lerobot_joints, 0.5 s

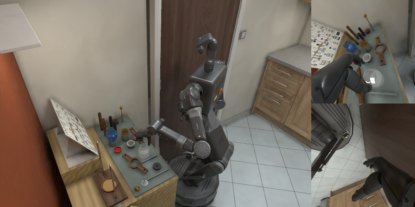R joints -15 8 -30 100 -16 -115 21, 91 -196 717, -81 -41 -42, 54 -26 -80, 96, tips 15 -12 123, 21 106 124, 4 106 125, -13 107 122, -28 104 102. L joints -48 34 43 134 56 -63 -5, 225 418 922, 0 0 -100, -100 7 0, 70, tips 15 -4 124, 23 -89 126, 6 -89 125, -10 -40 66, -22 -39 60. Torso joints 383. Base. Camera -422 1314 2055, 42 -68 -59, -85 -53 0
{"right_j1.pos": -14.7, "right_j2.pos": 8.2, "right_j3.pos": -30.3, "right_j4.pos": 99.8, "right_j5.pos": -16.0, "right_j6.pos": -115.1, "right_j7.pos": 20.9, "right_grip.pos": 100, "right_thumb_x.pos": 14.9, "right_thumb_y.pos": -12.0, "right_thumb_z.pos": 123.1, "right_index_x.pos": 21.1, "right_index_y.pos": 105.7, "right_index_z.pos": 124.2, "right_middle_x.pos": 3.9, "right_middle_y.pos": 106.4, "right_middle_z.pos": 125.3, "right_ring_x.pos": -12.6, "right_ring_y.pos": 106.7, "right_ring_z.pos": 121.6, "right_little_x.pos": -28.2, "right_little_y.pos": 104.4, "right_little_z.pos": 102.2, "left_j1.pos": -47.9, "left_j2.pos": 34.2, "left_j3.pos": 42.7, "left_j4.pos": 133.8, "left_j5.pos": 55.8, "left_j6.pos": -63.3, "left_j7.pos": -5.4, "left_grip.pos": 73, "left_thumb_x.pos": 14.8, "left_thumb_y.pos": -4.3, "left_thumb_z.pos": 124.4, "left_index_x.pos": 23.4, "left_index_y.pos": -89.3, "left_index_z.pos": 125.7, "left_middle_x.pos": 6.0, "left_middle_y.pos": -89.4, "left_middle_z.pos": 125.0, "left_ring_x.pos": -10.1, "left_ring_y.pos": -40.3, "left_ring_z.pos": 66.1, "left_little_x.pos": -21.7, "left_little_y.pos": -39.1, "left_little_z.pos": 59.9, "t1.pos": 383.1, "forward.pos": 0.0, "left.pos": 0.0, "turn_left.pos": 0.0}

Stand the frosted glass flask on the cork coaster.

{"right_j1.pos": -14.7, "right_j2.pos": 8.2, "right_j3.pos": -30.3, "right_j4.pos": 99.9, "right_j5.pos": -15.9, "right_j6.pos": -115.1, "right_j7.pos": 20.8, "right_grip.pos": 100, "right_thumb_x.pos": 14.9, "right_thumb_y.pos": -12.0, "right_thumb_z.pos": 123.1, "right_index_x.pos": 21.1, "right_index_y.pos": 105.6, "right_index_z.pos": 124.3, "right_middle_x.pos": 3.9, "right_middle_y.pos": 106.3, "right_middle_z.pos": 125.3, "right_ring_x.pos": -12.6, "right_ring_y.pos": 106.7, "right_ring_z.pos": 121.6, "right_little_x.pos": -28.2, "right_little_y.pos": 104.3, "right_little_z.pos": 102.2, "left_j1.pos": -47.6, "left_j2.pos": 34.6, "left_j3.pos": 42.6, "left_j4.pos": 132.7, "left_j5.pos": 56.2, "left_j6.pos": -62.8, "left_j7.pos": -6.1, "left_grip.pos": 73, "left_thumb_x.pos": 14.9, "left_thumb_y.pos": -4.0, "left_thumb_z.pos": 124.4, "left_index_x.pos": 23.3, "left_index_y.pos": -89.5, "left_index_z.pos": 125.7, "left_middle_x.pos": 6.8, "left_middle_y.pos": -89.8, "left_middle_z.pos": 125.0, "left_ring_x.pos": -10.1, "left_ring_y.pos": -40.3, "left_ring_z.pos": 65.3, "left_little_x.pos": -21.5, "left_little_y.pos": -39.1, "left_little_z.pos": 60.0, "t1.pos": 383.1, "forward.pos": 0.0, "left.pos": 0.0, "turn_left.pos": 0.0}
